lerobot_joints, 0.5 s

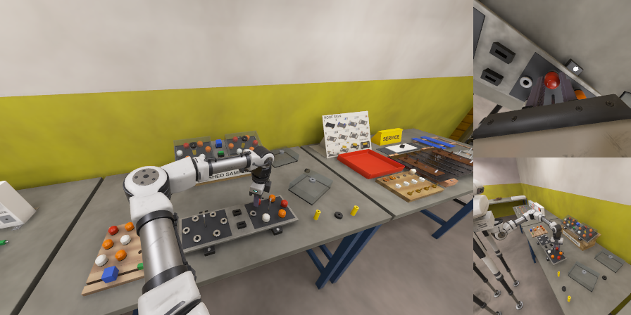R joints -21 101 94 101 -100 -84 -129, 687 -251 61, 1 1 -100, 76 -65 0, 29. Torso joints 619. Base. Camera 256 -26 582, 81 -25 -53, -29 -96 0
{"j1.pos": -20.8, "j2.pos": 101.3, "j3.pos": 94.2, "j4.pos": 100.8, "j5.pos": -99.9, "j6.pos": -84.1, "j7.pos": -128.8, "grip.pos": 26, "t1.pos": 618.6, "forward.pos": 0.0, "left.pos": 0.0, "turn_left.pos": 0.0}

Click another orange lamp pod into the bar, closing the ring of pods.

{"j1.pos": -21.3, "j2.pos": 102.6, "j3.pos": 92.2, "j4.pos": 100.5, "j5.pos": -101.5, "j6.pos": -85.9, "j7.pos": -128.3, "grip.pos": 38, "t1.pos": 618.8, "forward.pos": -0.1, "left.pos": -0.1, "turn_left.pos": 0.0}
